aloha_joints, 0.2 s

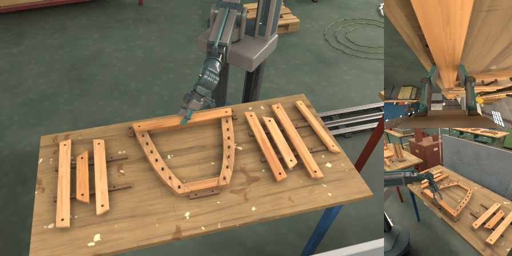R joints -23 86 24 24 -29 -73 69, 605 118 55, 39 -33 -86, 65 76 0, 45. Torso joints 599. Base. Camera 1467 807 1156, -55 -41 -73, -59 81 0
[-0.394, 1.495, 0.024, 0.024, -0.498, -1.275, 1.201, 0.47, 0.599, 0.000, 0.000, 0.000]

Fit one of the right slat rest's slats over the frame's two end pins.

[-0.393, 1.491, 0.024, 0.024, -0.489, -1.273, 1.200, 0.37, 0.599, 0.000, 0.000, 0.000]
